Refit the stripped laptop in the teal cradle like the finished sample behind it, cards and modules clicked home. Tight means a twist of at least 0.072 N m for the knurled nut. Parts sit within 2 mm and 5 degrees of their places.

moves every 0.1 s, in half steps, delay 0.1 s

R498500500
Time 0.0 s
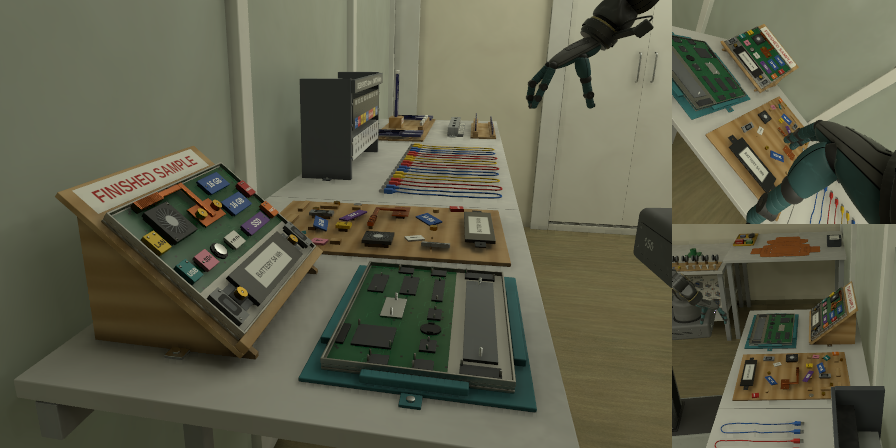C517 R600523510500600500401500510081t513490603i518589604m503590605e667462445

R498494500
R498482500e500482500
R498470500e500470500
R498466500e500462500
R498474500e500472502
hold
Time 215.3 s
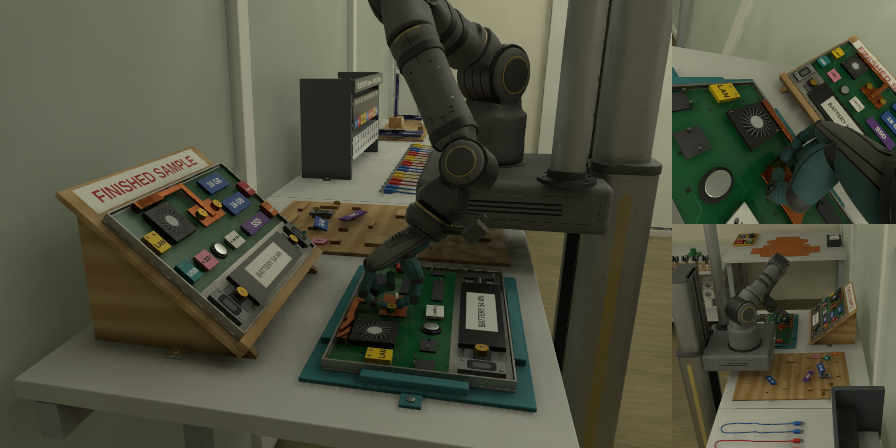C517 R516584425503600497400503497005t515526590i515549591m506537553e524480482

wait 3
Rm500501499
Rt500505498i500497498
hold
Rm500500501
R498500502t501506498i501495498
Rt500499500i500503500
Rt500497500i501505500m500500502
Rt497497500i503504500
Rt493499500i506501500m500500502
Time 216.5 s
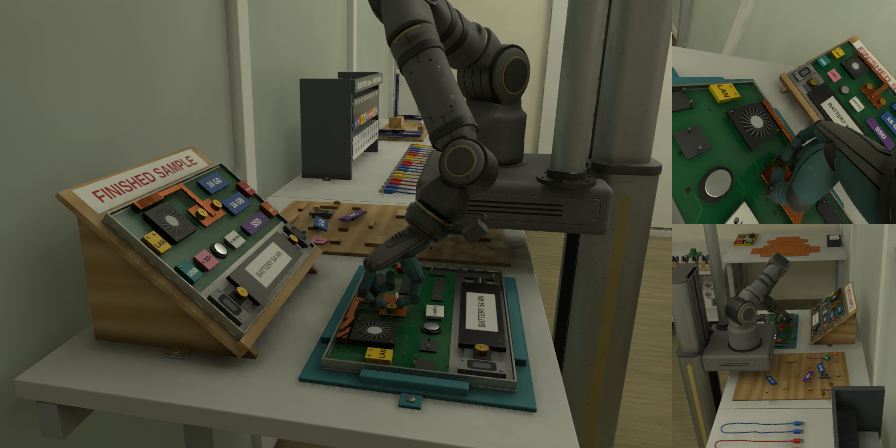C517 R516584425503600497400503497008t515525590i516552591m506538554e524480482

Rt491501500i508498500
Rt492502500i506497500m500500502
Rt497504500i502495500
Rt503507499i498492498
Rt507510497i495490496
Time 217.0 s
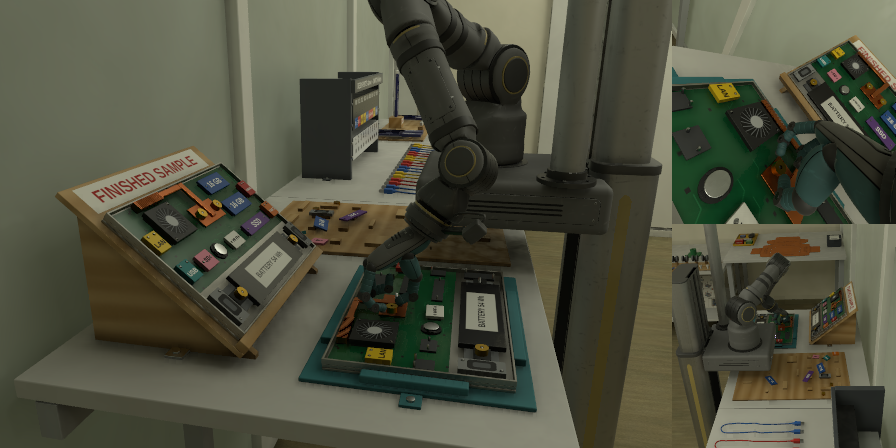C517 R516584425503600497400503497004t505527591i524549591m506538557e524480482

Rt507507498
Rt507507498i496494497
Rt507507497m500500501
Rt507507496
Rt508507496i496494496
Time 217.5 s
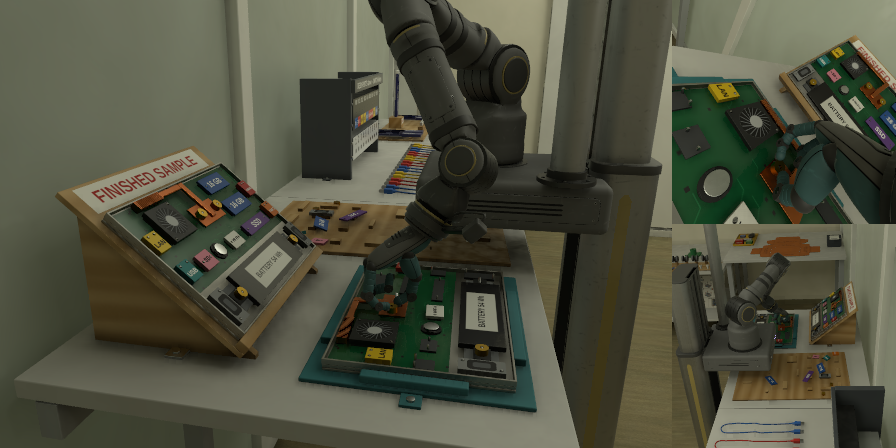C517 R516584425503600497400503497002t508527592i522546591m506538557e524480483

Rt508508496i496494496
Ri496494496
Rt507509495
R500500500
Rt503500499i499501500
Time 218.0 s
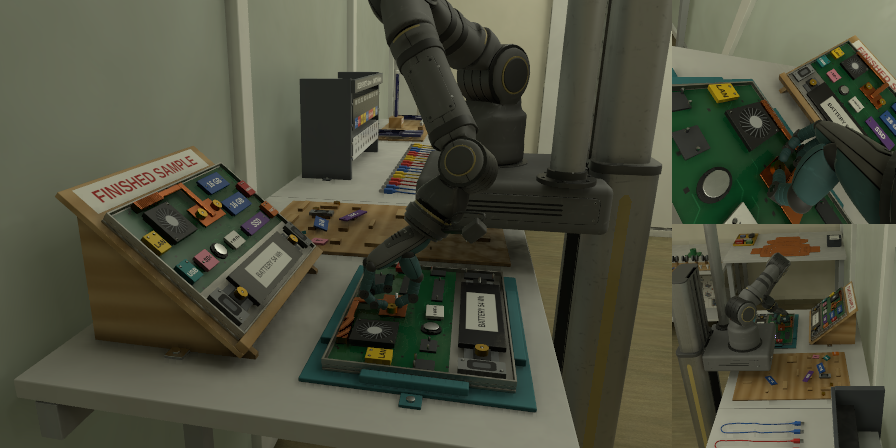C517 R516584425503600497400503497005t513525591i516548591m506538558e524480483

Rt503499499i499504500
Rt503498499i499506500
Rt499498500i500505500
Rt494499500i504502500
Rt490501500i508498500
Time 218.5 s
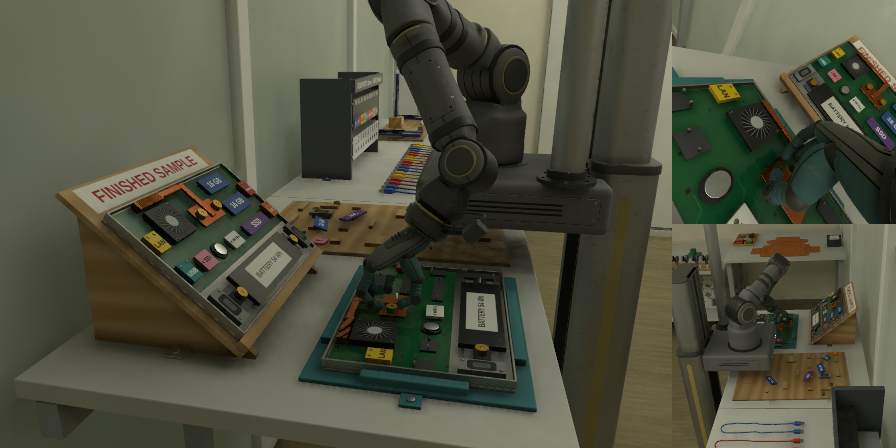C517 R516584425503600497400503497010t515523591i516554591m506538558e524480482

Rt490502500i508496500
Rt495503500i505496500
Rt501506499i500494498
Rt505509498i496491497
Rt506510497i494490496
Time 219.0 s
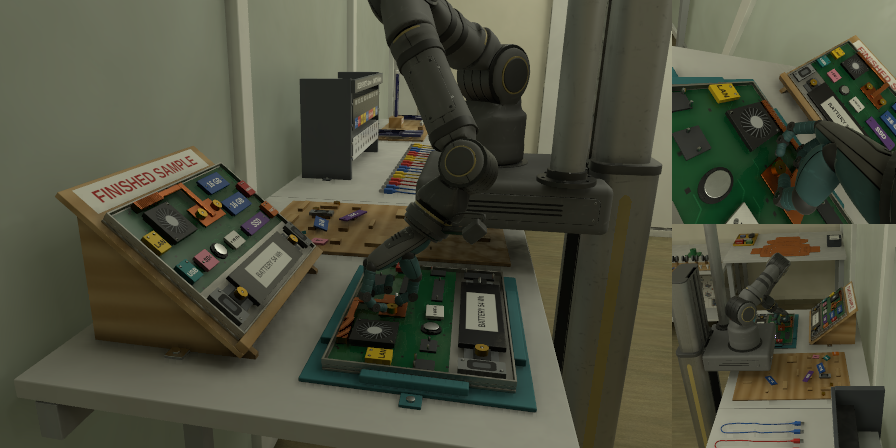C517 R516584425503600497400503497003t506527590i523547590m506538558e524480482

Rt507507498i496494498
Ri496494497
Rt508507496i497494496
Ri497494496
Rt507508496i497494496
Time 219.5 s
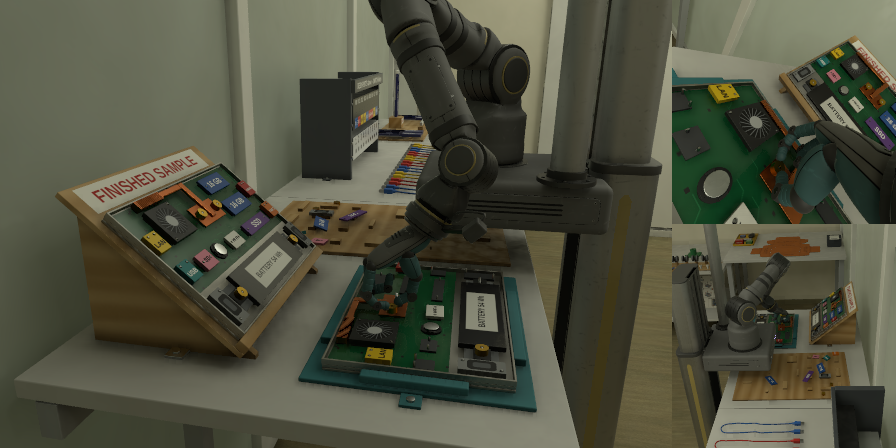C517 R516584425503600497400503497003t509526592i521546591m506538558e524480483

Rt507509496i497494496
Ri497494496
Rt506509496
hold
Rt503500499i500502500
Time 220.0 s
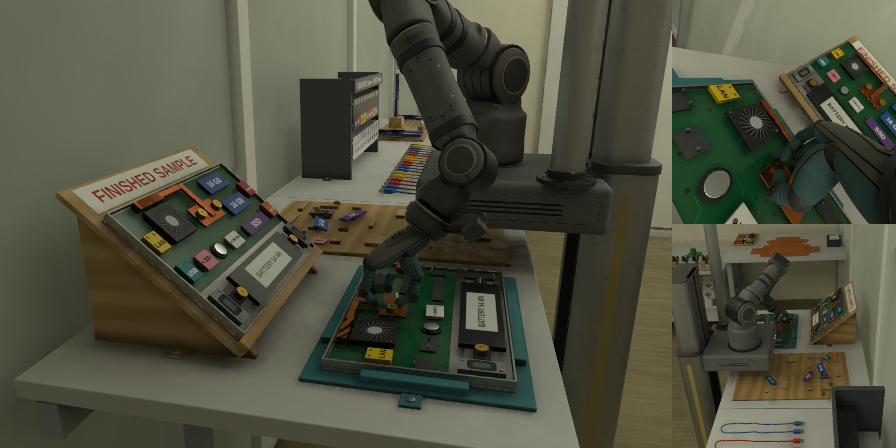C517 R516583425503600497400503497005t514525592i515549592m506538558e524480483

Rt502498499i499505500
Ri500505500
Rt497498500i503503500
Rt492500500i507500500
Rt489501500i509497500
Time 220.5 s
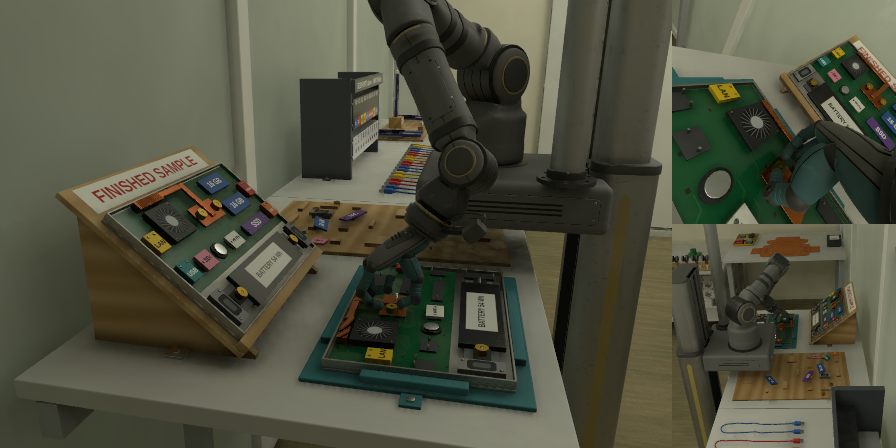C517 R516584425503600497400503497010t514523591i517553591m506538558e524480482

Rt492503500i506496500
Rt498505499i502495499
Rt504508498i497492497
Rt506510497i494490496
Rt507507498
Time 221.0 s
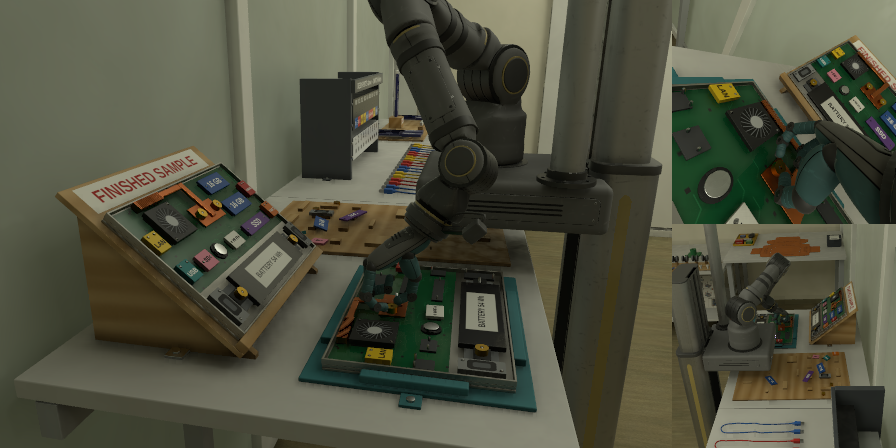C517 R517584425503600497400503497001t506528590i523546590m506538558e524480482

Ri496494497
Rt508507497
Ri497494496
Rt508508496i497494496
Rt508508496i497494496
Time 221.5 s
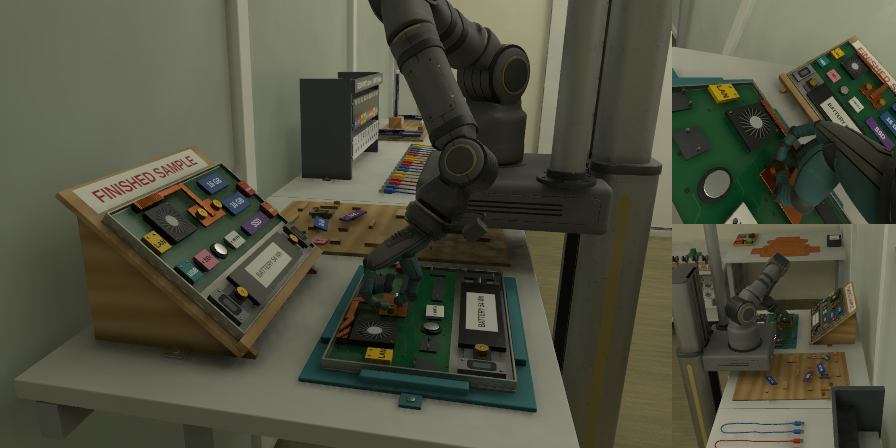C517 R516583425503600497400503497003t509527591i520547592m506538558e524480483

Ri497493496
Rt507509496
hold
Rt503500499i500501499
Rt502499499i500504499
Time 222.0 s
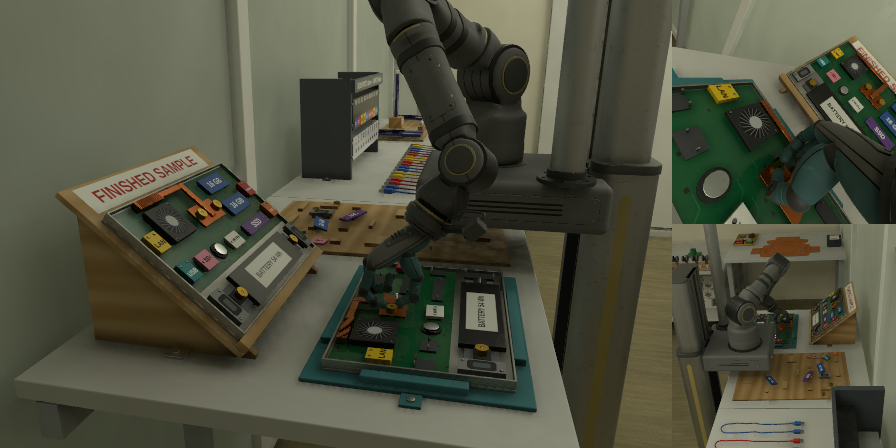C517 R516583425503600497400503497005t515525591i515548592m506538558e524480483

Rt501498499i499505499
Rt498498500i501504500
Rt493499500i505501500
Rt490501500i509498500
Rt491502500i508497500
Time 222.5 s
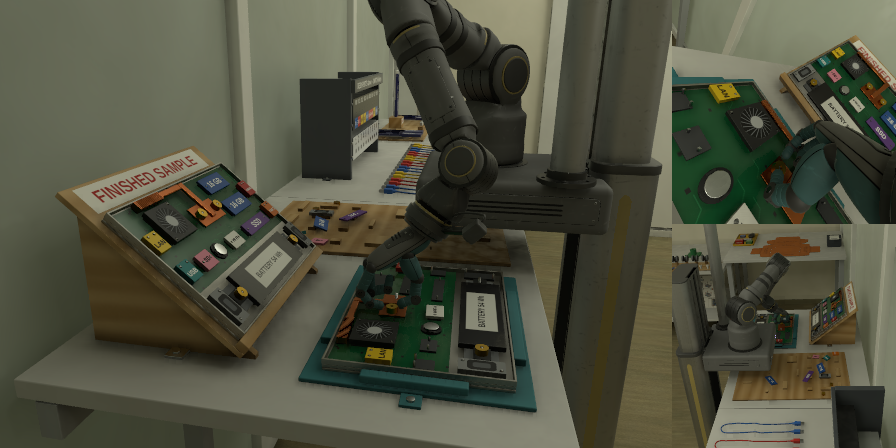C517 R516584425503600497400503497010t512523590i518553591m506538558e524480482

Rt496504500i504496500
Rt501507499i498493499
Rt506510498i495490497
Rt507508498i495492497
Rt507507498
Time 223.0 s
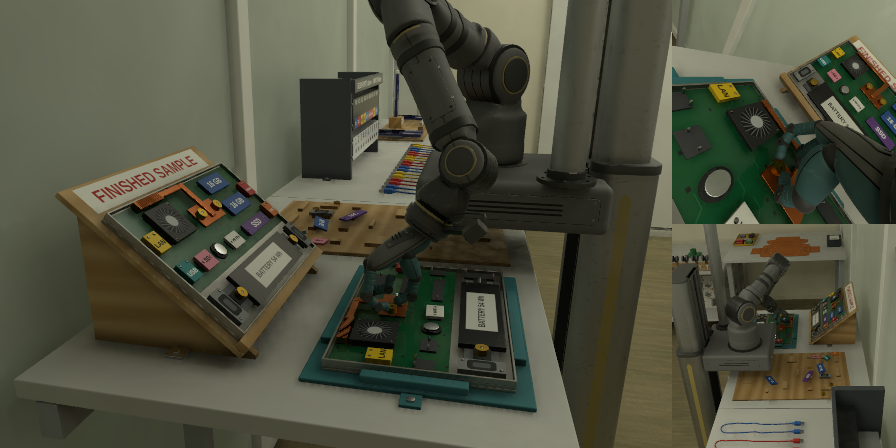C517 R517584425503600497400503497002t507528591i522546591m506538558e524480482

Rt507507497i496494496
Rt507507497
Rt507508496
Rt508508496i497493496
Ri496493495
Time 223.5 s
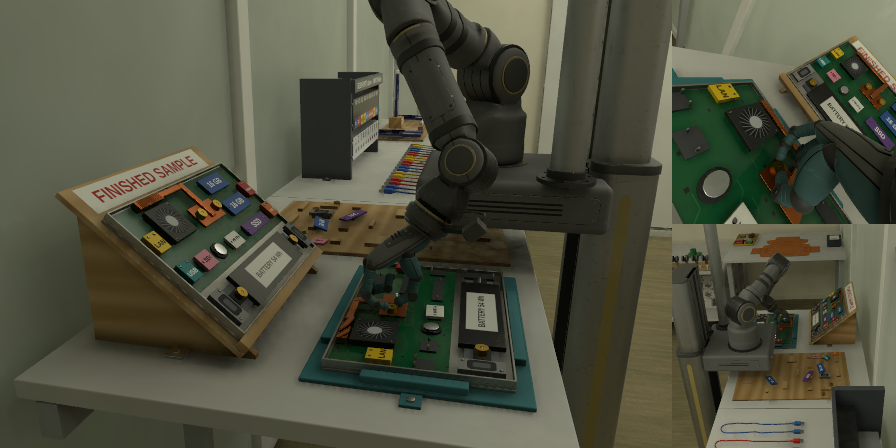C517 R516584425503600497400503497004t510526592i521547592m506538558e524480483

Rt507509495
hold
Rt502500499i500501499
Rt502499499i500503499
Rt502498500i500505500
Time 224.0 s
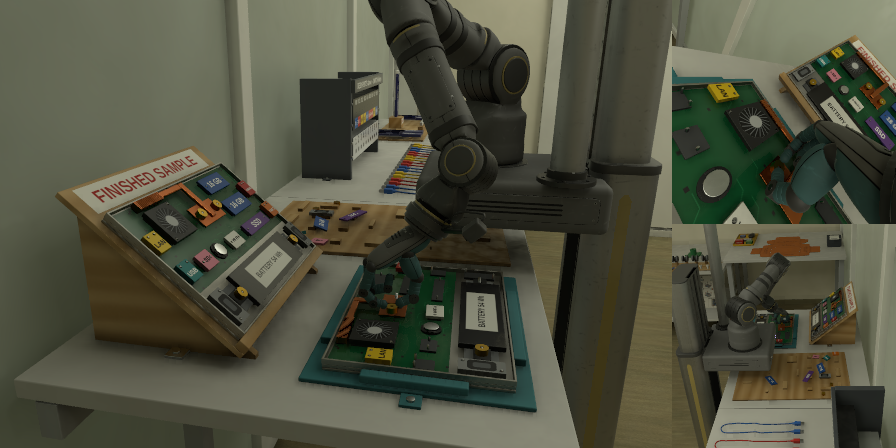C517 R516584425503600497400503497005t515525591i515549591m506538558e524480482

Rt500498500
Rt495499500i504502500
Rt491500500i508499500
Rt490502500i509497500
Rt493503500i505496500
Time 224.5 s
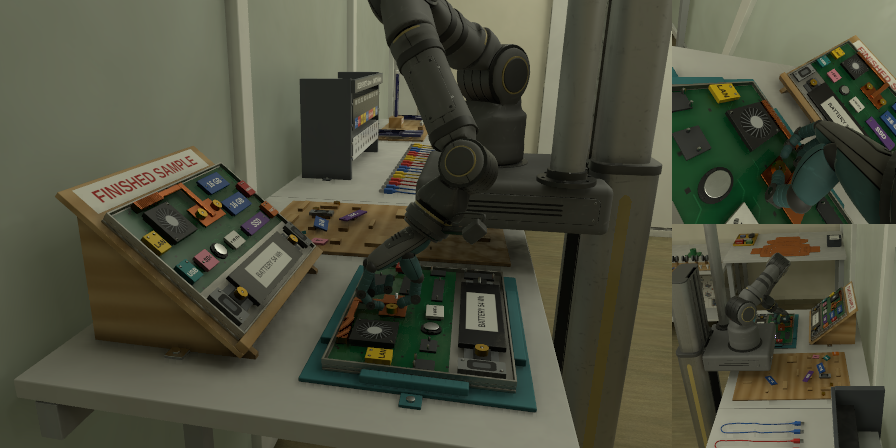C517 R516584425503600497400503497009t510524591i521553591m506538558e524480482

Rt499505500i500494499
Rt504509498i496491497
Rt506510497i494491496
Rt507507498i496494497
hold
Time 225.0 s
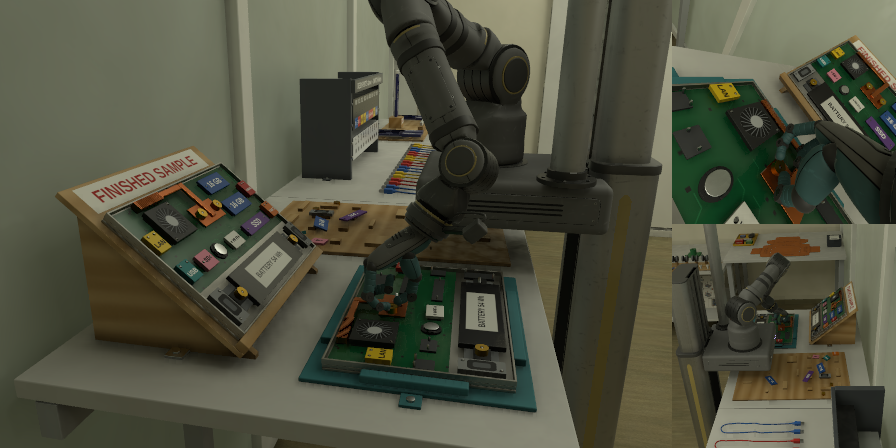C517 R517584425503600497400503497002t507528591i522546591m506538558e524480482

Rt507507496i497494496
Rt507508496
Rt507508496i496494496
Rt507509496
hold
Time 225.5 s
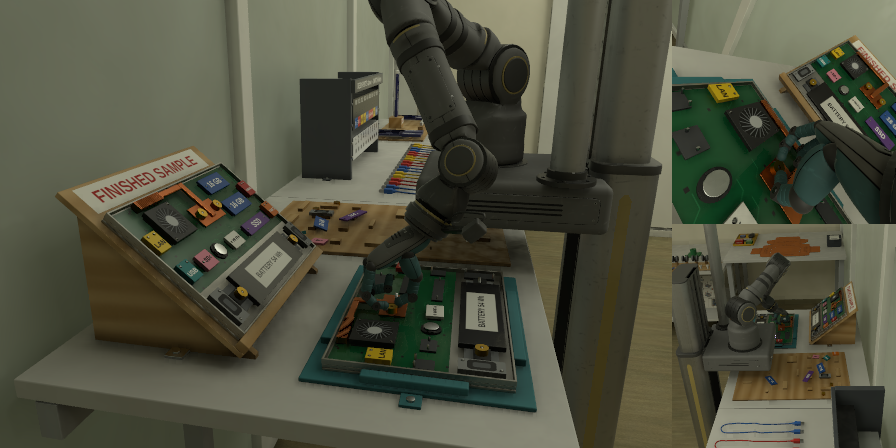C517 R516584425503600497400503497004t511526591i518548592m506538558e524480483

Rt506509496i499493496
hold
Rt503499499i499502500
Rt503498499i500505500
Rt502498499
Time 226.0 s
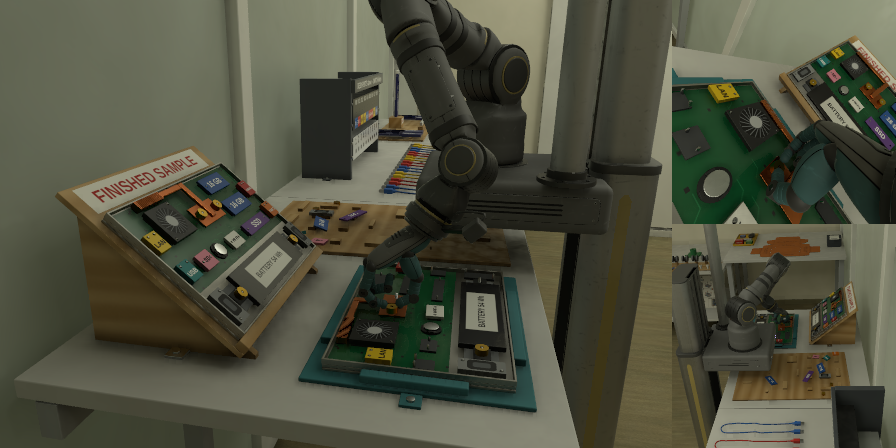C517 R516584425503600497400503497006t515525591i515549591m506538558e524480482

Rt498498500i502504500
Rt493500500i506500500
Rt490501500i509498500
Rt491502500i507497500
Rt496504500i502495499
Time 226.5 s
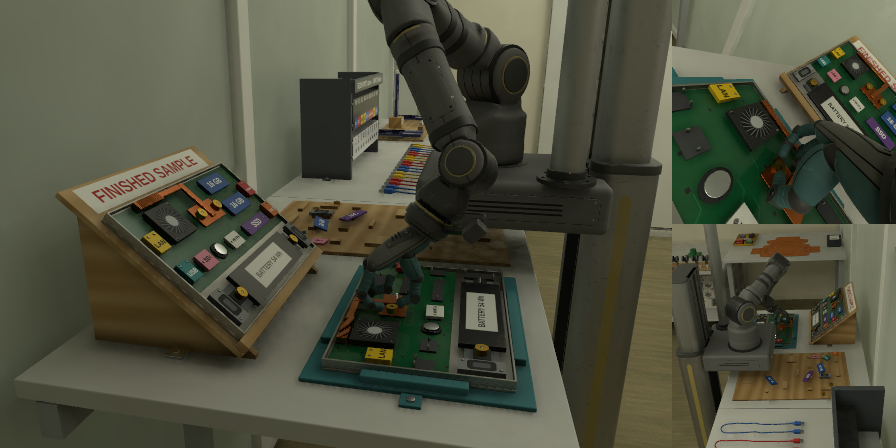C517 R516584425503600497400503497008t508524591i523552592m506538558e524480482

Rt502507499i497492498
Rt506510497i495490496
Rt507507498
Ri496494497
Rt507507497
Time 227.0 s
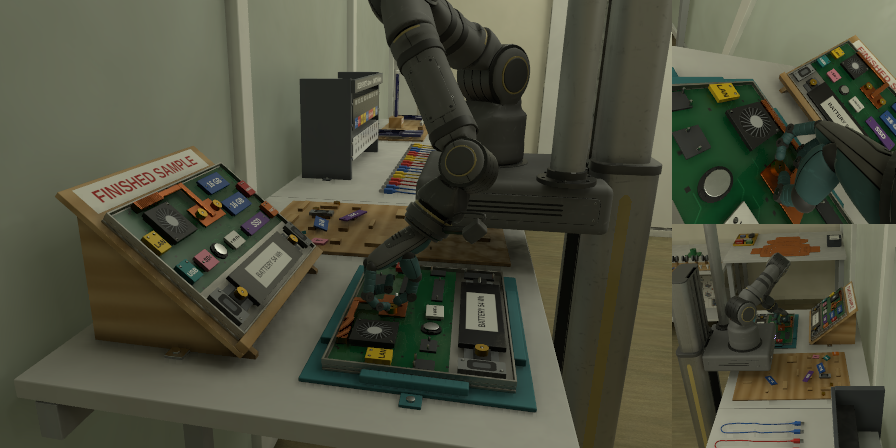C517 R516584425503600497400503497001t507528591i523546591m506538558e524480482

Rt507507496
Rt507507496i496494496
Rt508508496
Ri497494496
Rt507509496
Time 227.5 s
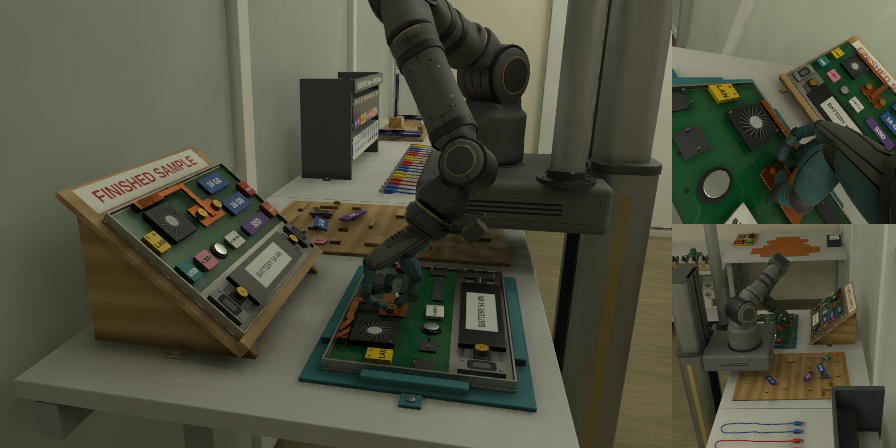C517 R516584425503600497400503497004t511526591i518548592m506538558e524480483

Ri499493496
Rt504500499i498501499
Rt503499499i498504500
Rt503498499i499505500
Rt500498500i501504500
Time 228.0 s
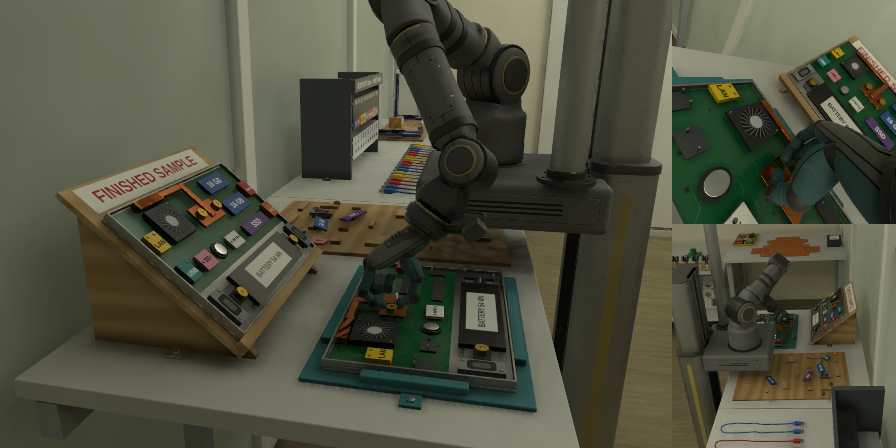C517 R516584425503600497400503497007t516525591i515551591m506538558e524480482

Rt495499500i505501500
Rt490501500i508498500
Rt489502500i508497500
Rt494503500i504496500
Rt500506499i499494498
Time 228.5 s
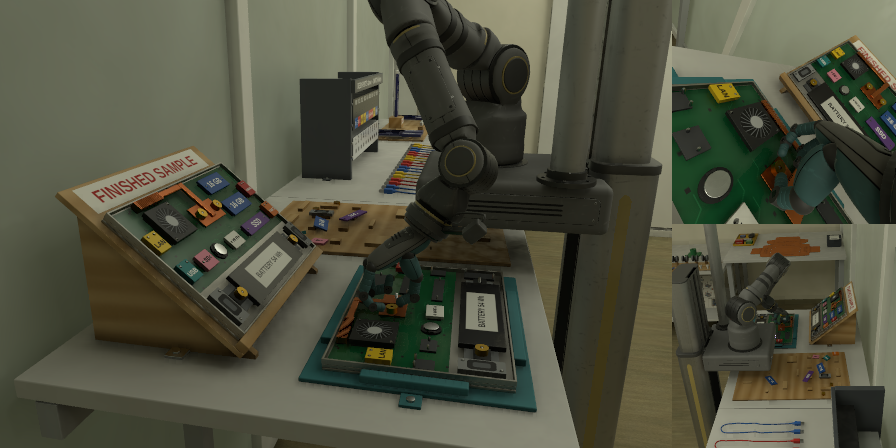C517 R516584425503600497400503497007t506525591i524551592m506538558e524480482

Rt505509498i495491497
Rt507510497i495491496
Rt507507498i497494497
hold
Rt508507497i496494496
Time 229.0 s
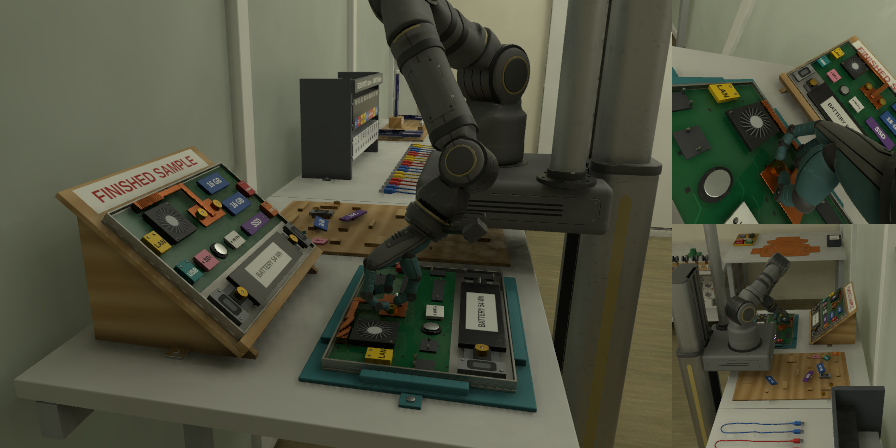C517 R516584425503600497400503497001t507528591i522546591m506538558e524480482

hold
Rt508507496i496494496
Rt508508496
Rt508508496i497493496
hold
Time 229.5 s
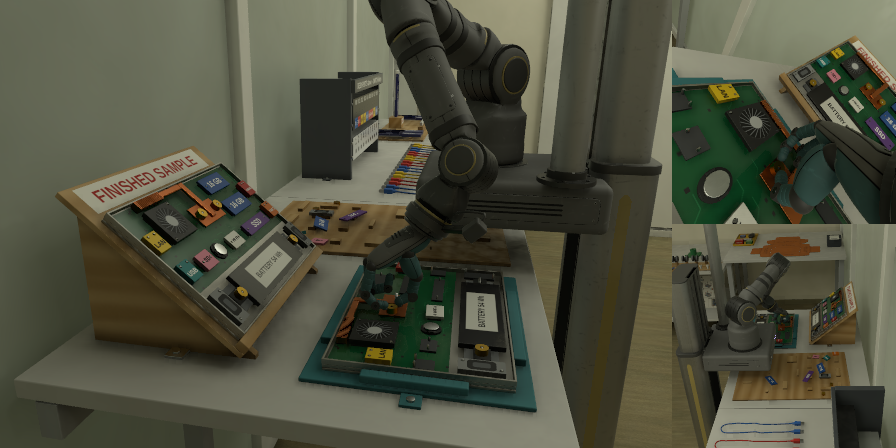C517 R516583425503600497400503497004t511526591i518548592m506538558e524480483

hold
Rt502500499i500502500
Rt502498499i500505500
Rt501498499
Rt497498500i503503500
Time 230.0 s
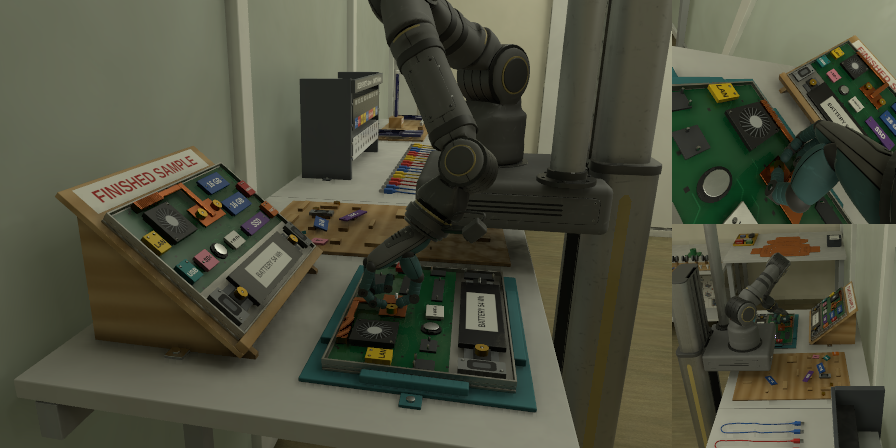C517 R516584425503600497400503497008t516525591i515551592m506538558e524480482

Rt492500500i507500499
Rt490502500i509497499
Rt492503500
Rt497505500i501495500
Rt503508498i496492498
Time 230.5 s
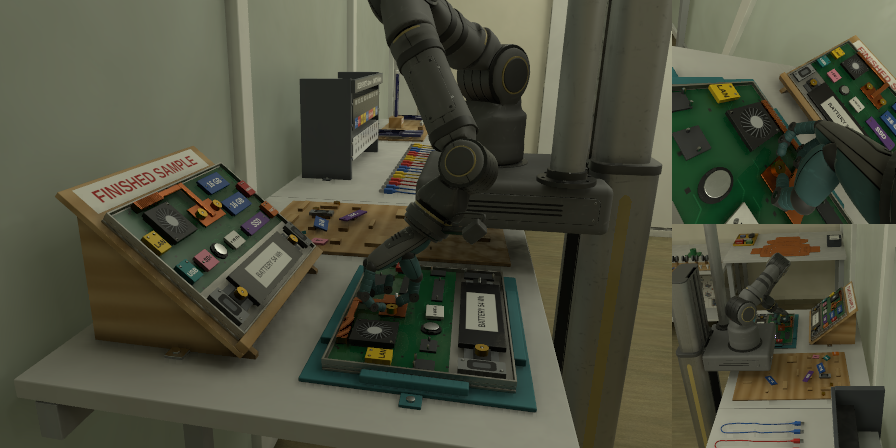C517 R516584425503600497400503497006t506526591i525550591m506538558e524480482

Rt506510497i494490496
Rt507507498i496493497
Rt508507498
Rt508507497
Rt508507496i496494496
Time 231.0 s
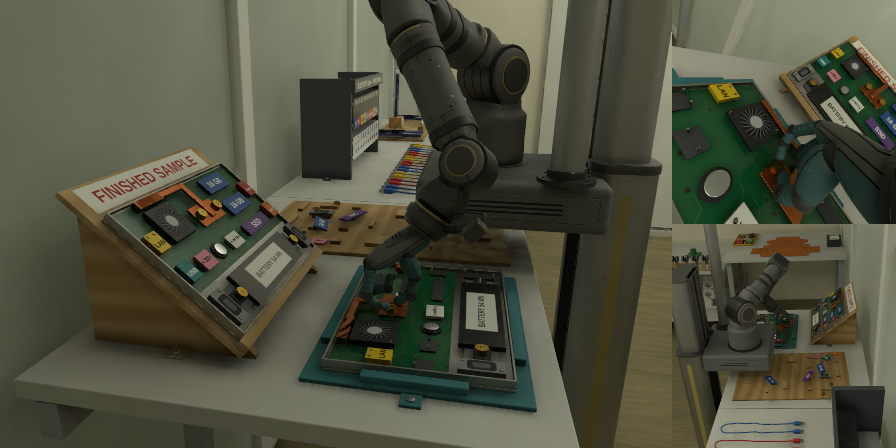C517 R516584425503600497400503497002t508528592i522546591m506538558e524480483

hold
Rt508508496i496494496
Rt507509495
Ri498493496
Rt505510495
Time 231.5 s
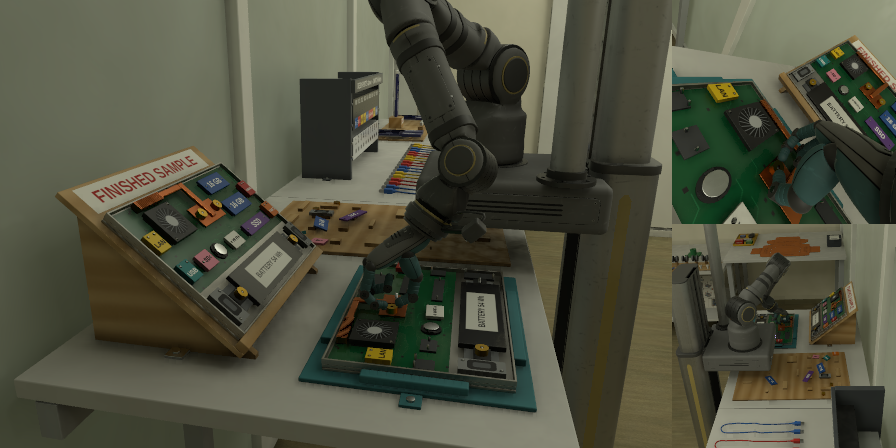C517 R516584425503600497400503497005t514526592i518548592m506538558e524480483

Rt502500499i498501499
Rt502499499i499505499
Rt502497500i499506500
Rt498498500i501504500
Rt493499500i505501500
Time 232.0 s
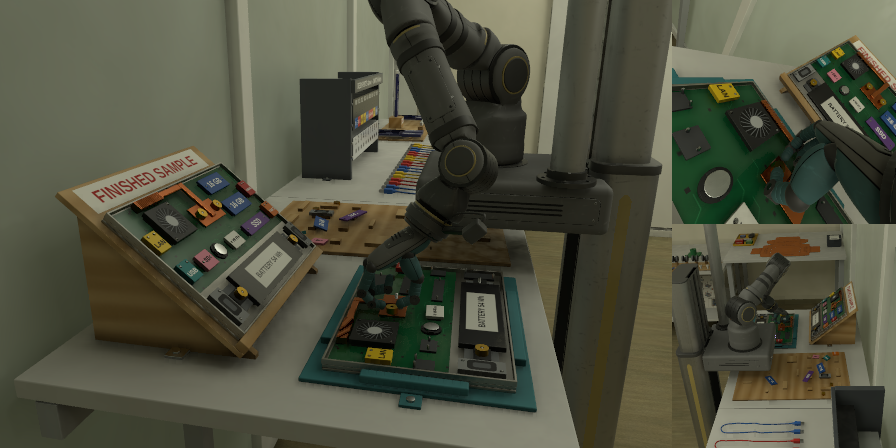C517 R516584425503600497400503497009t516524591i515553591m506538558e524480482

Rt490501500i509498500
R500500502t491502500i508497500
Rt495503500i503495500
Rt501507499i498493498
Rt506510498i495490497
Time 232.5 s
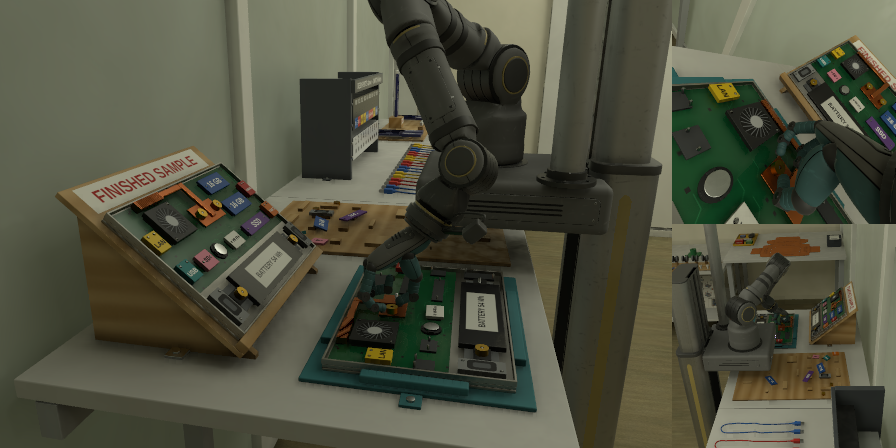C517 R516584425503600497400503497005t505526591i524549591m506538558e524480482

Rt507508498i495492497
Rt507507498
Rt507507497
Rt507507496
Rt507508496
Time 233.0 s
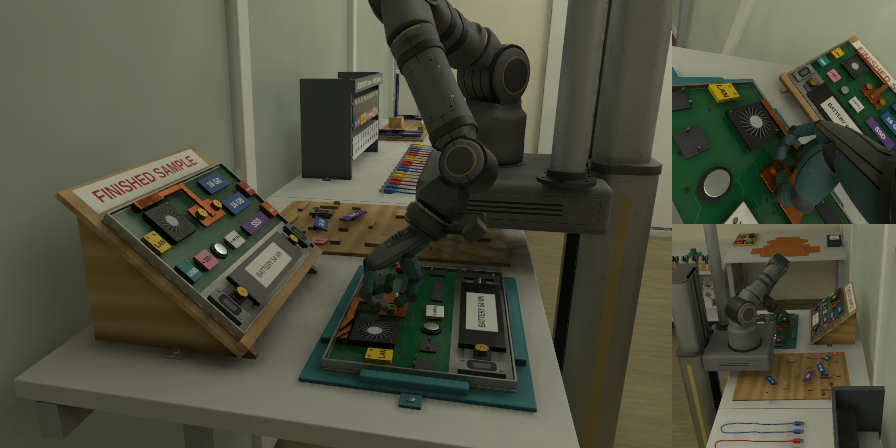C517 R516584425503600497400503497003t509527592i521547592m506538558e524480482

Rt507508496i497494496
Rt507509495
Ri497493496
Rt506509495i498493496
Rt503500499i497501499
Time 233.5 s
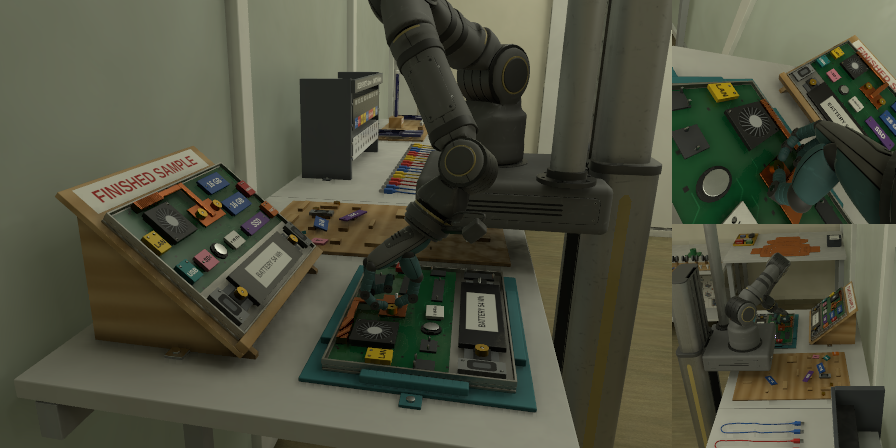C517 R516584425503600497400503497005t513526591i517548592m506538558e524480482

Rt503499499i498503500
Rt503498499i499505500
Rt500498500
Rt496499500i504502500
Rt491500500i508499500
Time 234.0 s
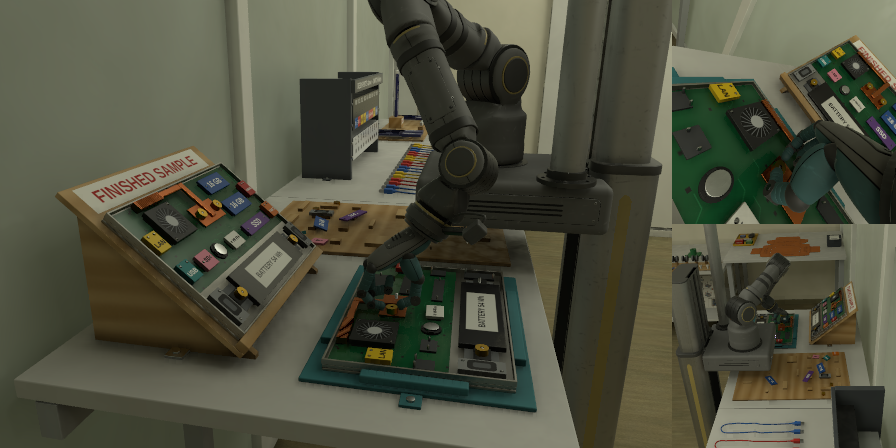C517 R517584425503600497400503497009t516524591i515553591m506538558e524480482

Rt490501500i509497500
Rt493502500i505496500
Rt499505500i500494499
Rt504509498i496492497
Rt506510497i495491496
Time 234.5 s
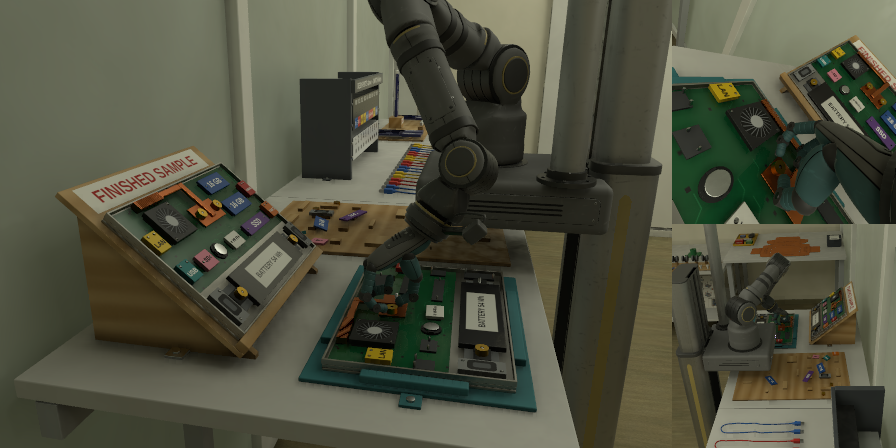C517 R516584425503600497400503497003t506527591i523547591m506538558e524480482

Rt507507498
hold
Rt507507497i495494496
Rt507507496
Rt508507496i496494496
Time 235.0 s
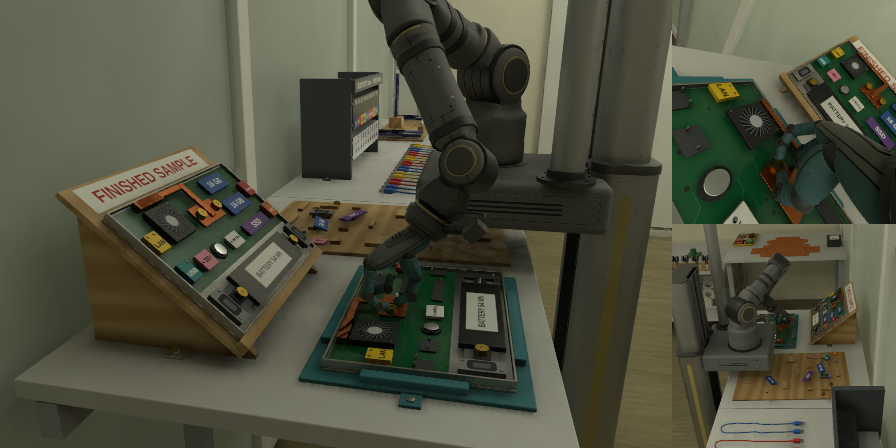C517 R516584425503600497400503497003t509527592i521547592m506538558e524480482

hold
Rt506509496i498493496
Rt506509496
hold
Rt503500499i499502500
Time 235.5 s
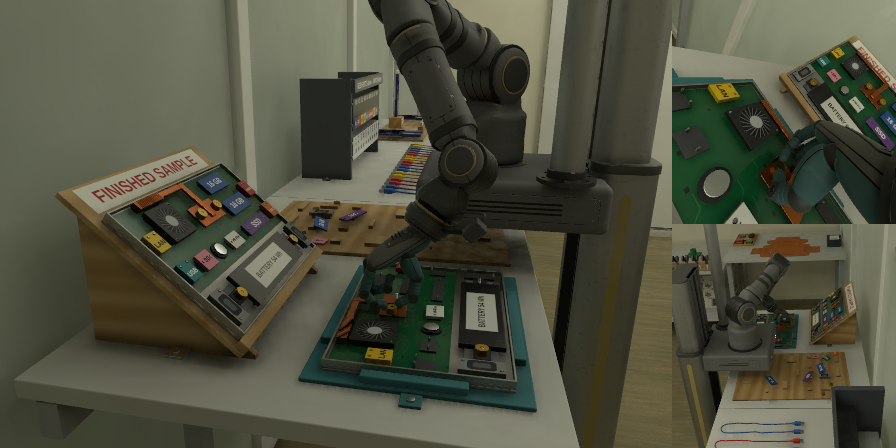C517 R516584425503600497400503497005t513526592i516548592m506538558e524480482

Rt503498499i499505500
Rt502498499
Rt498498500i502504500
Rt493499500i507500500
Rt490501500i509498500
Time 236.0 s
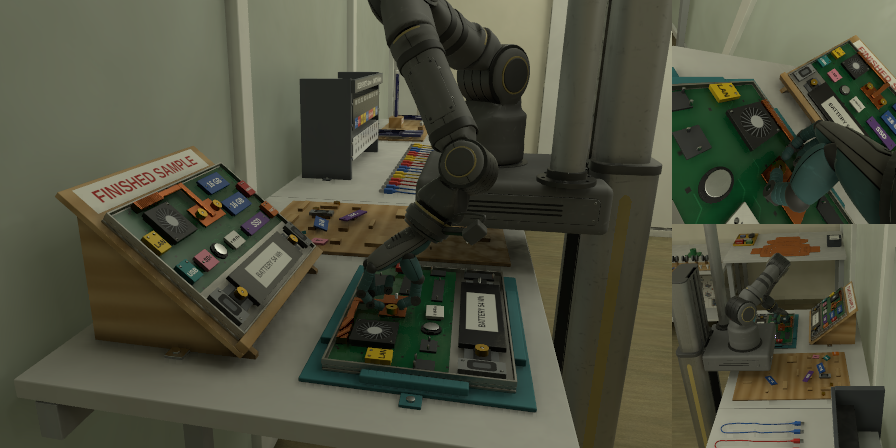C517 R517584425503600497400503497010t515524591i516553592m506538558e524480482

Rt491502500i507497500
Rt496504500i502495499
Rt502508499i497492498
Rt506510497i495490496
Rt507507498
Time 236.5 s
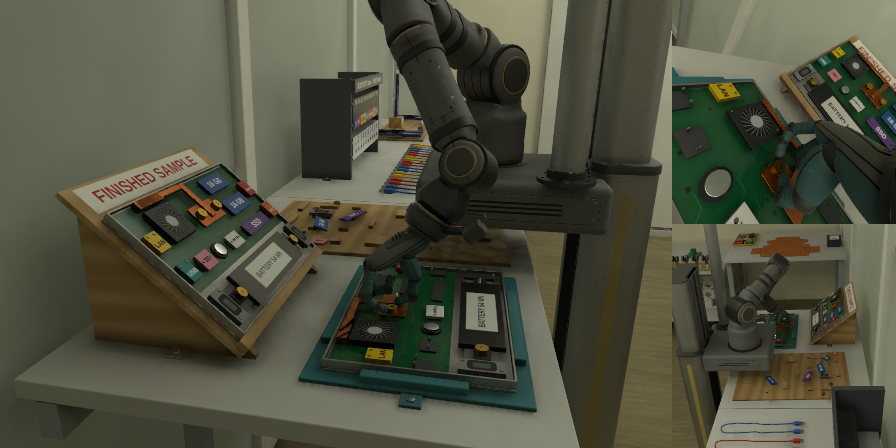C517 R517584425503600497400503497001t506528591i522546591m506538558e524480482

Ri496494497
Rt507506497
Rt507507497
Rt507507496i496494496
Rt507508496
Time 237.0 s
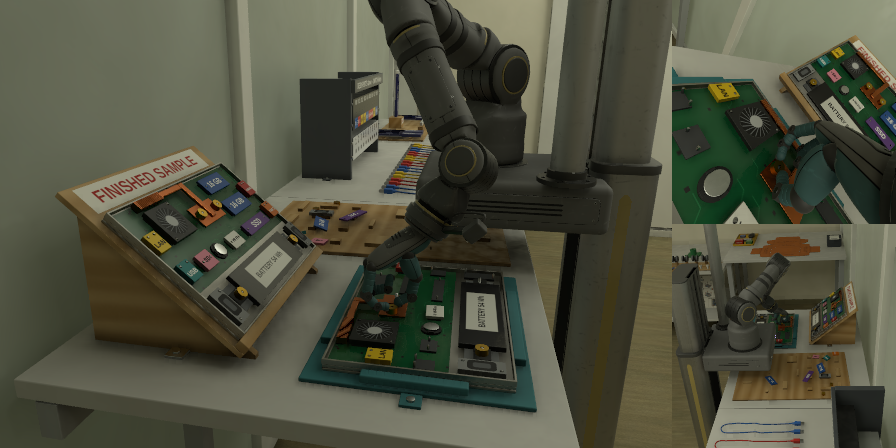C517 R516584425503600497400503497003t509527591i521547592m506538558e524480482

Rt508508496
Ri498493496
hold
Rt503500499i498501499
Rt502499499i499503499
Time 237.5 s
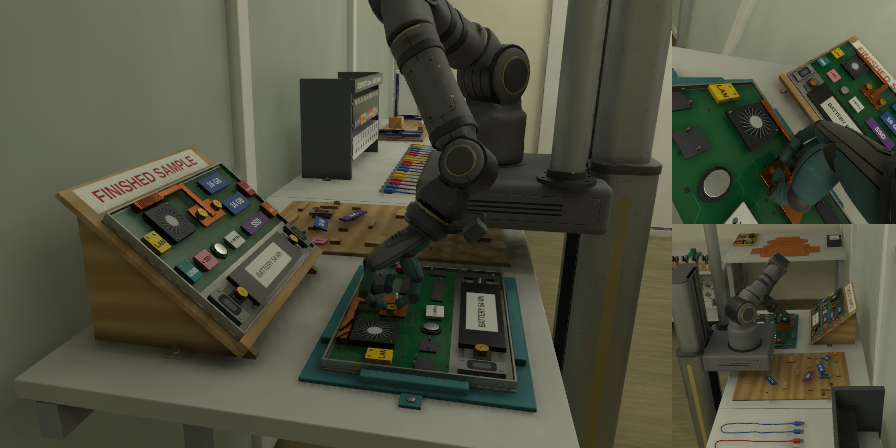C517 R516584425503600497400503497005t514526592i515549592m506538558e524480482

Rt502498499i499505500
Rt500498500i501504500
Rt495499500i505502500
Rt491500500i509498500
Rt490502500i508497500
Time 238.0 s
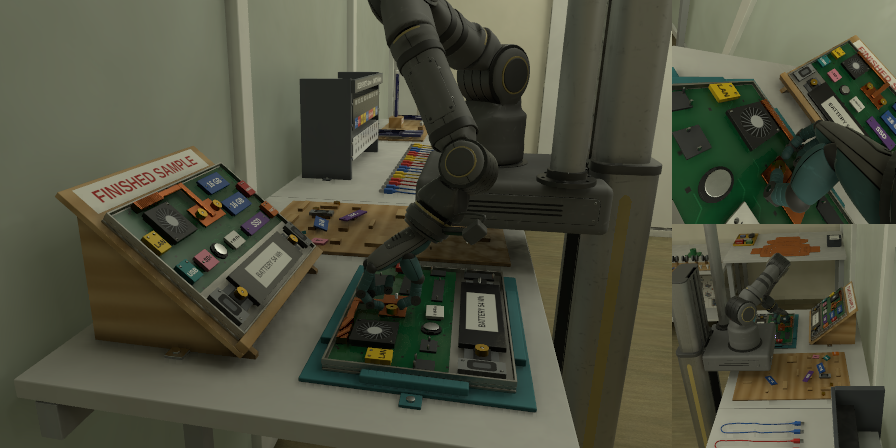C517 R516584425503600497400503497009t513524591i518553591m506538558e524480482

Rt494503500i504496500
Rt500506499i499494498
Rt505509498i496491497
Rt506510497i495490496
Rt507507498i496494497
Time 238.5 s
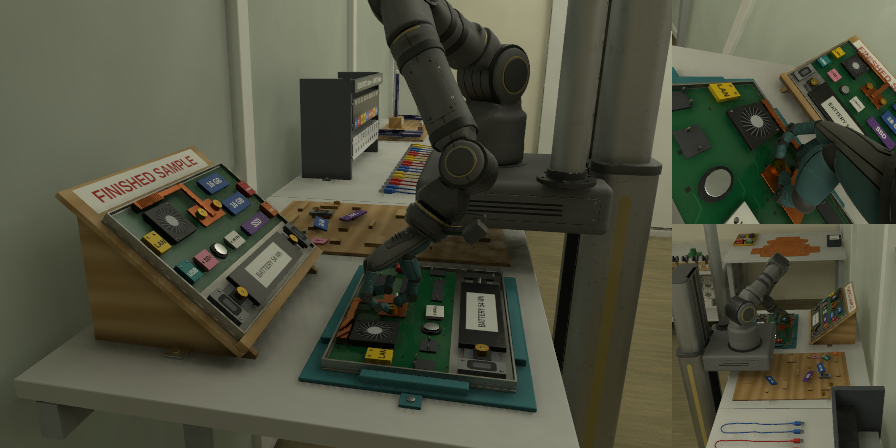C517 R517584425503600497400503497001t507528591i523546590m506538558e524480482

hold
Rt508507497
Ri496494496
Rt508507496
Rt508508496i496493496
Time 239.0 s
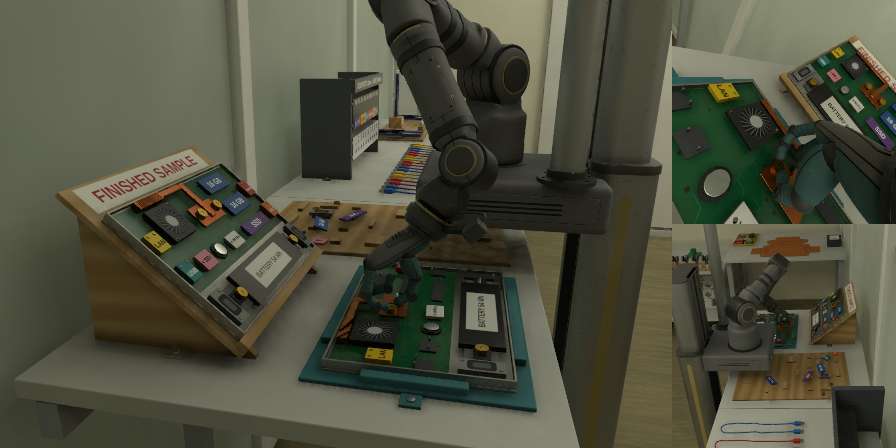C517 R517584425503600497400503497003t509527591i520548592m506538558e524480482

Ri497493496
Rt507509496
hold
Rt502499499i499502500
Rt501498499i499505500
